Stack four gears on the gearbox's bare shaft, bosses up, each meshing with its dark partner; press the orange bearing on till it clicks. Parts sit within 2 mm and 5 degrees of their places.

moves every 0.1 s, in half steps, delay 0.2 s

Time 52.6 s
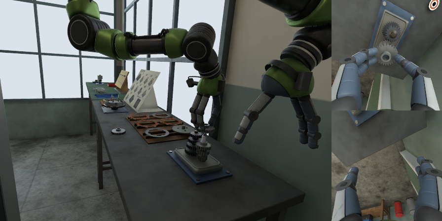C514 R559532339500600500600500506126t500425646i512574647m488574647e497446324 L536541388500600500576500565037t500525645i512472647m488470647e442481408

L498498499
hold
L498502501
L497508503
L499512504
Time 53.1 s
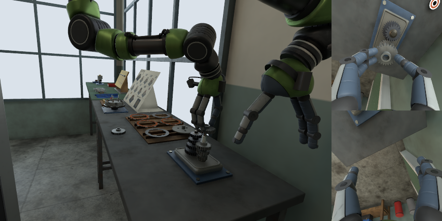C514 R559532339500600500600500506126t500425646i512574647m488574647e497446324 L536541387500600500576500565037t500525645i512472647m488470647e443481408

L498514501
L498514501498500499500
L498514501
L498514501
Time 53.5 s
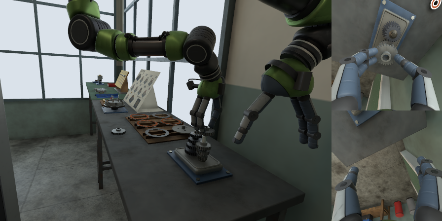C514 R559532339500600500600500506126t500425646i512574647m488574647e497446324 L536544388500600500576500565037t500525645i512472647m488470647e443481408

L498514499
L498510499
L498506499500500500500
hold
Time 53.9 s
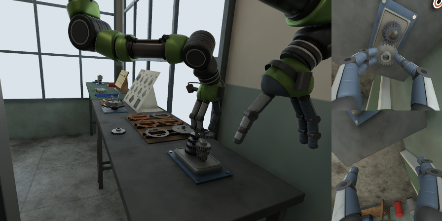C514 R559532339500600500600500506126t500425646i512574647m488574647e497446324 L536546388499600500576501565037t500525645i512472647m488470647e443481408

hold
hold
hold
L498502499
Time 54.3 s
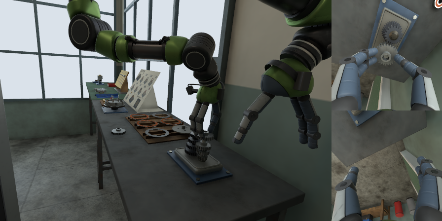C514 R559532339500600500600500506126t500425646i512574647m488574647e497446324 L536547388499600500576501565037t500525645i512472647m488470647e443481408

L498508499
L498512499
L498514499
L498514499
L498514499
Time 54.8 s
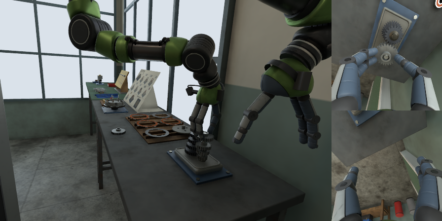C514 R559532339500600500600500506126t500425646i512574647m488574647e497446324 L536548388499600500576501565037t500525645i512472647m488470647e443481408

L498510499
hold
hold
hold
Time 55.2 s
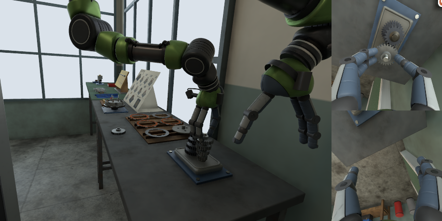C514 R559532339500600500600500506126t500425646i512574647m488574647e497446324 L536550388499600500576501565037t500525645i512472647m488470647e443481408

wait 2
Lt500469486i500526491m500528490
L498496499t500485495i500513496m500515496
L498482499t500503500i500499499m500501499
L500464500t500509501i500495500m500497499
L500438508t500510501i500494500m500496499
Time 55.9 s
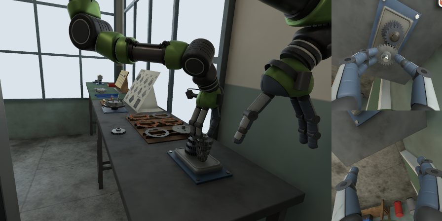C514 R559532339500600500600500506126t500425646i512574647m488574647e497446324 L536550388499600500576501565037t500526645i512472646m488471647e443481408

L499426523t500508501m500495500
L503432559500498500500t500503500m500498500
L506450596500494500500i500499500
L510472626500492500500
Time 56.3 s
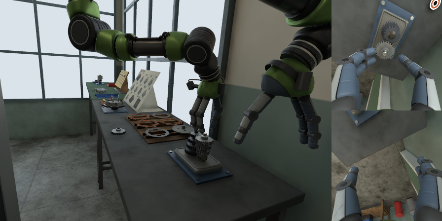C514 R559532339500600500600500506126t500425646i512574647m488574647e497446324 L537542389500600500576500565050t500534646i512467646m488467646e442481408

L512492640500492500500
L511518641500494500500
L511542637502494499500
L508570624502498499500
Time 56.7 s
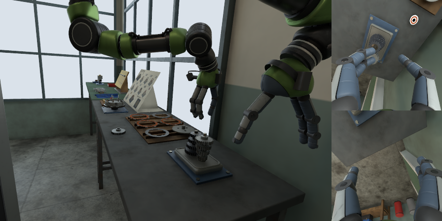C514 R559532339500600500600500506126t500425646i512574647m488574647e497446324 L538538408499600499573501568050t500534645i512467646m488467646e441482413

L507590609
L505600594501502498500
L505598579
L504584564501500498500
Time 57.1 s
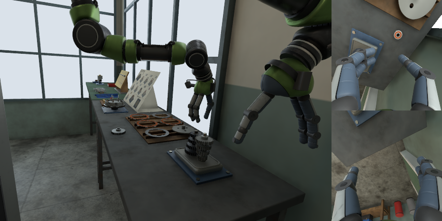C514 R559532339500600500600500506126t500425646i512574647m488574647e497446324 L540550429499600500572501569050t500534645i512467646m488467646e441482419

L502566549
L501542532
hold
hold
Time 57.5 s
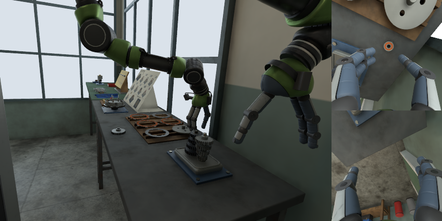C514 R559532339500600500600500506126t500425646i512574647m488574647e497446324 L541561437500600500573500569050t500534645i512467646m488467646e444481421

hold
hold
L498514499500498500500t500496500i500504500m500504500
L500532500t500495500i500505500m500505500
L500544500
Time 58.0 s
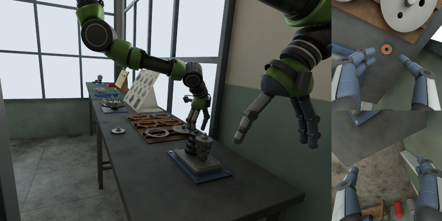C514 R559532339500600500600500506126t500425646i512574647m488574647e497446324 L541563438500600500572500569050t500534645i512467646m488467646e445481421

L500544500t500495500i500505500m500505500
L498540499t500496499
L498532499t500484495i500512497m500512497
L496520499t500495499i500504499m500504499
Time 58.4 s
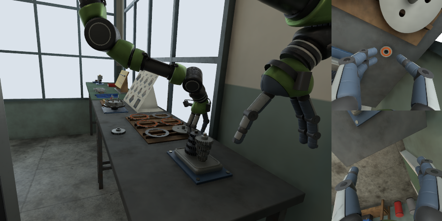C514 R559532339500600500600500506126t500425646i512574647m488574647e497446324 L541570439500600500572500570039t500529645i512472646m488473646e449479421

L496510499t500502501i500499500m500499500
Li500495502m500495502
hold
hold
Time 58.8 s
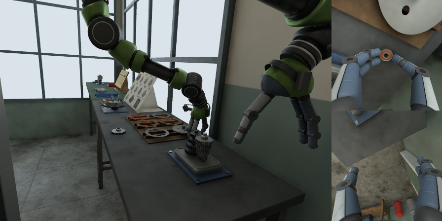C514 R559532339500600500600500506126t500425646i512574647m488574647e497446324 L541573439500600500572500570026t500522644i512478645m488478645e450479421

Lt500497500i500504500m500504500
Lt500496500i500505500m500505500
Lt500496500i500505500m500505500
L498498499t500496500i500505500m500505500
Lt500496500i500505500m500505500
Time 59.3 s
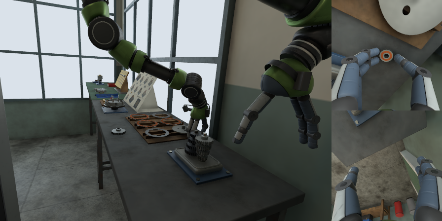C514 R559532339500600500600500506126t500425646i512574647m488574647e497446324 L541574438500600500572500570029t500524645i512477647m488478647e451479421

Lt500496500i500505500m500505500
Lt500496500i500505500m500505500
Lt500501500i500505500m500501500
Lt500495498i500504498m500505498
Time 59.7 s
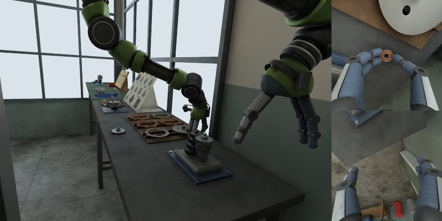C514 R559532339500600500600500506126t500425646i512574647m488574647e497446324 L541574438500600500572500570021t500520645i512482647m488482647e451479421

Lm500504498
Lt500494498i500504498m500505498
hold
Lt500496499i500504499m500504499
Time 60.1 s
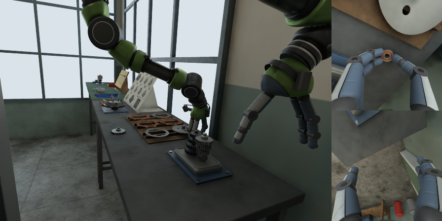C514 R559532339500600500600500506126t500425646i512574647m488574647e497446324 L541573438500600500572500570016t500518644i512485646m488485646e451479421

Lt500496499m500505499
Lt500495499i500505499
Lt500494498m500506498
Lt500493498i500506498
L498498499t500492497m500507497
L498488499i500507497m500508497
L498474499t500491497i500508497
L498448499500498500500t500490497m500509497
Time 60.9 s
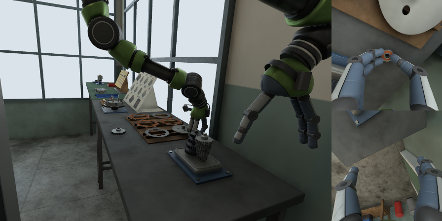C514 R559532339500600500600500506126t500425646i512574647m488574647e497446324 L541573438500600500572500570013t500516644i512486646m488486646e450479421

L497424497500496500500t500489496i500509497
L497398482500492500500t500488495i500510496m500510496
L494384465500490500500
L491380439500488500500t500487494i500511495m500512495
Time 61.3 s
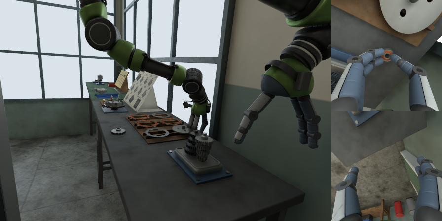C514 R559532339500600500600500506126t500425646i512574647m488574647e497446324 L541568438500600500571500570013t500516644i512486646m488486646e447480421

L489386419500490500500t500486494i500512495
L487398400500492500500
L485414385t500484493i500513495m500513495
L483436371i500514494m500514494
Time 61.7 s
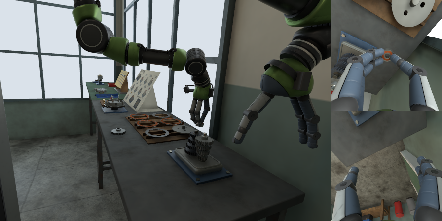C514 R559532339500600500600500506126t500425646i512574647m488574647e497446324 L540548429501600500567500574013t500516644i512486646m488486646e441482418

L482458365499500502500t500483492m500515494
L482476365499504502500
L483490371500506500500t500481491i500516493m500516493
L483502384500510500500
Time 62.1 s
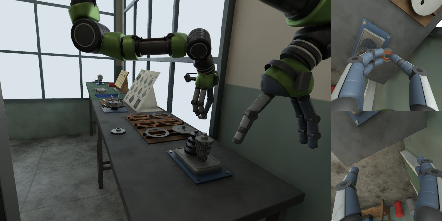C514 R559532339500600500600500506126t500425646i512574647m488574647e497446324 L538539413501600500566499575013t500516644i512486646m488486646e441482414

L486510402500512500500t500480490i500517492m500517492
L489518426
L492522450498508499500t500478489i500518492m500519492
L494518471
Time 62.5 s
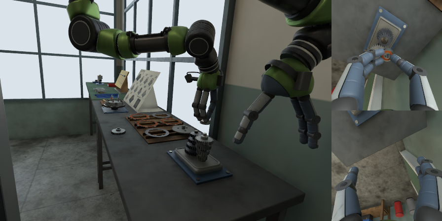C514 R559532339500600500600500506126t500425646i512574647m488574647e497446324 L536538394500600501569499572013t500516644i512486646m488486646e442481409

Lt500477488i500519491m500520491
L497504495
Lt500475487i500520490m500521490
hold
